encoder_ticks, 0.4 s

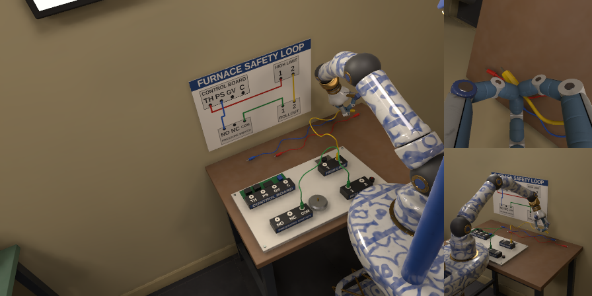R joints -3 52 -18 74 -18 56 -81, 613 -193 123, -5 -47 -88, 12 87 -47, 1, tips 0 -7 130, 9 3 133, -9 3 133. Torso joints 530. Base. Camera -289 593 947, 76 -16 -63, -35 -92 -19
2015,2637,1847,2889,1847,2684,1132,1,0,-7,130,9,3,133,-9,3,133,530,0,0,2048

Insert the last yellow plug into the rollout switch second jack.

2164,2376,1978,3118,2028,2684,946,2,0,2,123,-10,-6,117,10,-6,116,530,0,0,2048
